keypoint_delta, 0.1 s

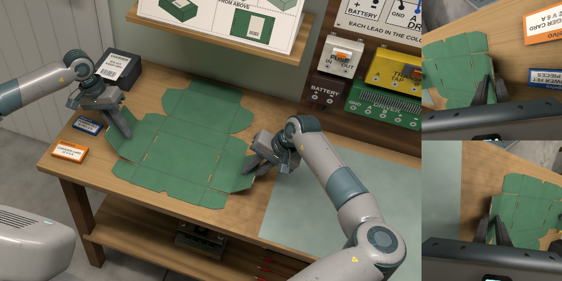R 163 1073 757, -38 91 14, -86 -41 30, 18. L -209 1074 888, 39 91 -13, -86 41 30, 18. Base. Camera 1869, 4 78 63, 100 -5 0

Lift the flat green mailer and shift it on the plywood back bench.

R499500500497499502504503499 L501500500503499498495502501 B500500500
